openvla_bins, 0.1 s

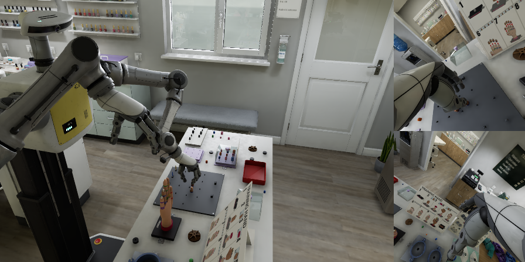R -159 29 715, -1 87 49, 97 13 -20, 104, tips 9 -10 133, 25 112 135, 7 113 135, -11 113 131. L -38 237 1319, -1 86 50, -99 -6 9, 22, tips 15 -31 134, 26 -70 136, 7 -70 135, -11 -44 71. Base. Camera 951, 1 -87 -49

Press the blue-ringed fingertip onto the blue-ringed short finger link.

128 128 128 128 128 128 255 128 128 128 128 128 128 128 128 128 128 128 128 130 129 134 128 128 128 55 128 128 128 128 128 128 128 128 128 128 128 128 128 128 128
